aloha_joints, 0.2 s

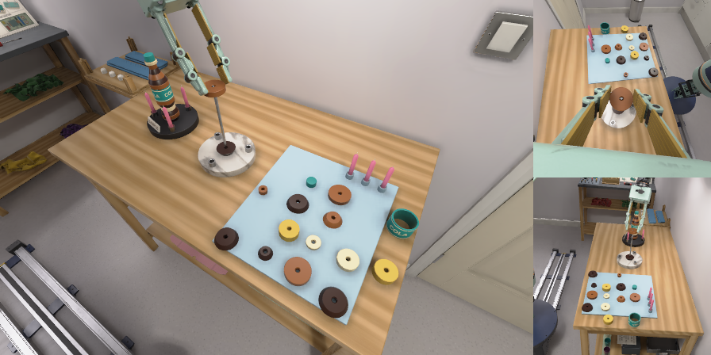R joints -21 41 90 -28 72 -40, 772 127 260, -14 -53 -84, -97 26 0, 56. Torso joints 151. Camera 365 -294 567, 53 36 -76, 53 -85 -3
[-0.369, 0.722, 1.565, -0.483, 1.262, -0.692, 0.32, 0.151]

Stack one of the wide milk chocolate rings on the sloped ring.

[-0.369, 0.755, 1.590, -0.493, 1.207, -0.664, 0.29, 0.151]
